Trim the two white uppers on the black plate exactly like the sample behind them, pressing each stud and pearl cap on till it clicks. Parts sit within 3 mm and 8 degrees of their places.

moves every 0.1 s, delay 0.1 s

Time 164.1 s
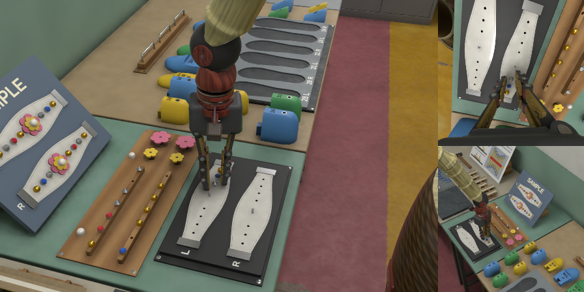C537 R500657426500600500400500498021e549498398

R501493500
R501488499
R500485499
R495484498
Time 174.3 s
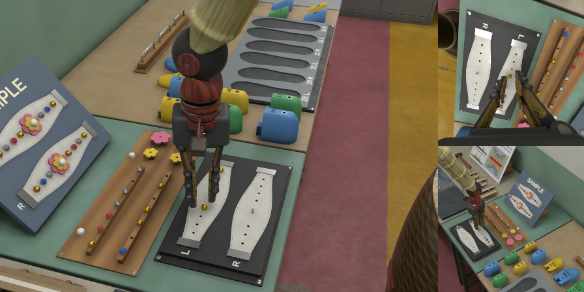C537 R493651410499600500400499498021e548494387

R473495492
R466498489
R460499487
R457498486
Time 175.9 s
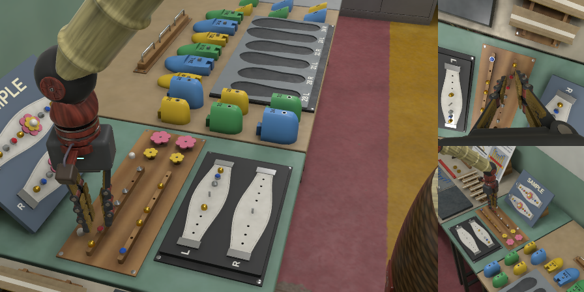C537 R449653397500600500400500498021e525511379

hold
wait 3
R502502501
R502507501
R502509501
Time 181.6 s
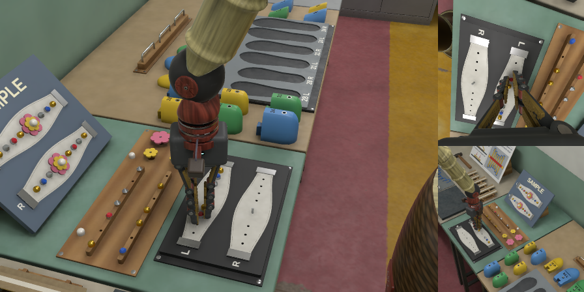C537 R493658405500600500400500498009e544497386

R501512500
hold
hold
R501508500
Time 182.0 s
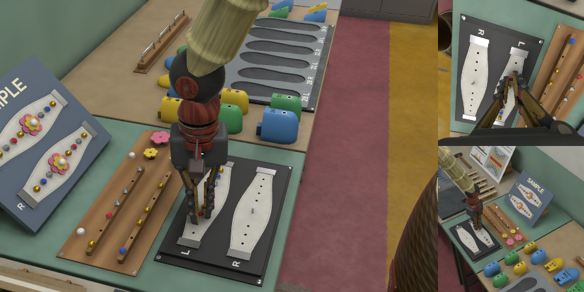C537 R493658405500600500400500498009e543498386

R501504500
R501501500
R501498500
R501496500
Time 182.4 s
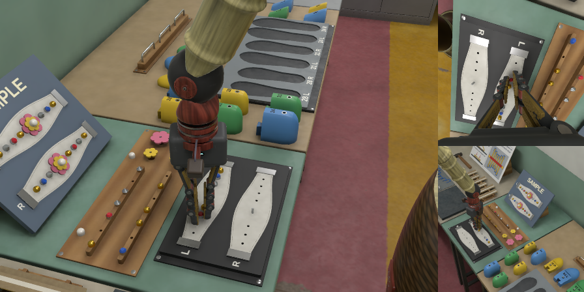C537 R493658405501600500400501498009e544498386

R501495500
hold
hold
R501495500500500500512
hold
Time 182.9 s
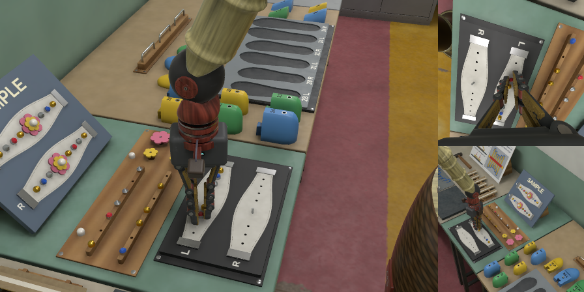C537 R493658405500600500400500498009e544497386

hold
hold
hold
hold
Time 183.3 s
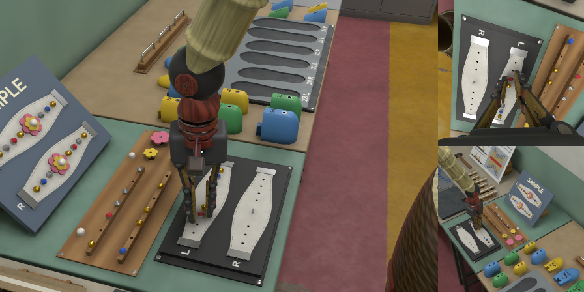C537 R493657405500600500400500498021e545497386

R501498501
R501494500
R501488500
R500484500
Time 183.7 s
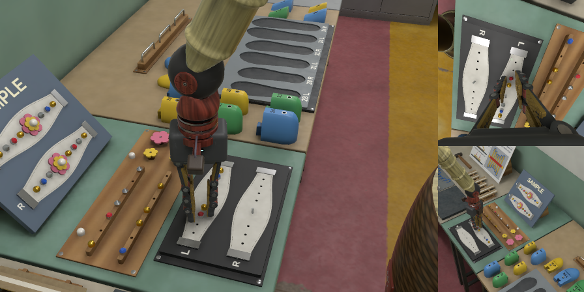C537 R493655405500600500400500498021e546495385

R496483501
R489487502
R480491504
R471496506
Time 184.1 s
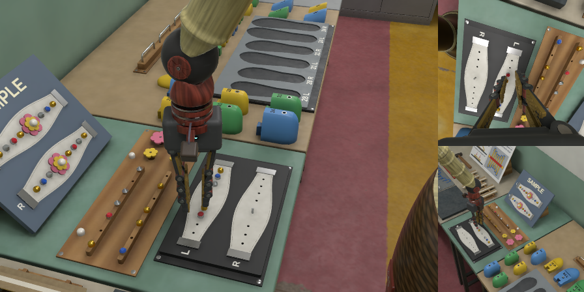C537 R490650406500600500400500498021e547493385

R463498507
R456499508
R453498509
R454500509
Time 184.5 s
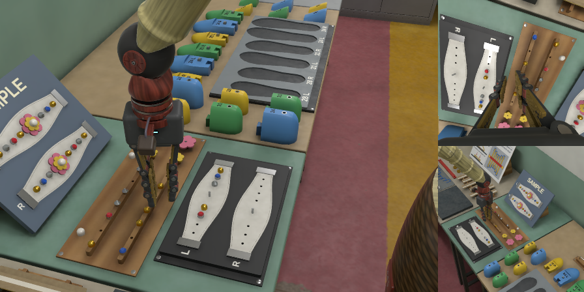C537 R473650409501600500400501497021e540499386

R460502508
R468504506
R477503504
R485502503
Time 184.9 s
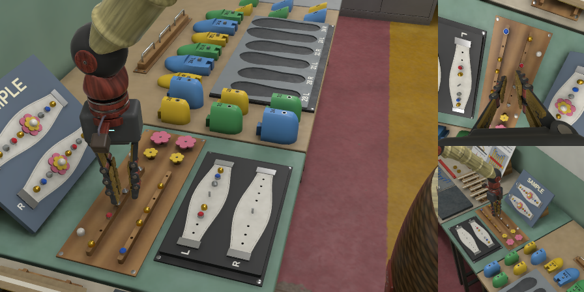C537 R456652413501600500400501498021e529509388

R493501502
hold
R501499500
hold
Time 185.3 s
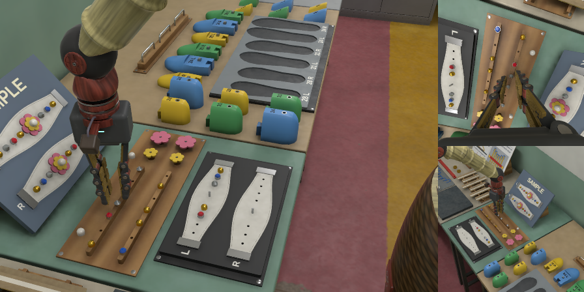C537 R454652413500600500400500498021e528511388

hold
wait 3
R501502500
R501507500
R501509500
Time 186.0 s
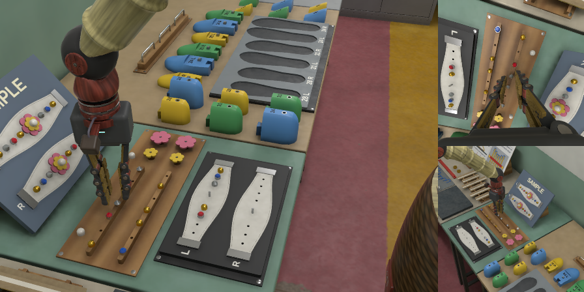C537 R454653413500600500400500498021e528511388

R501508501
R501505501
R502503500
hold
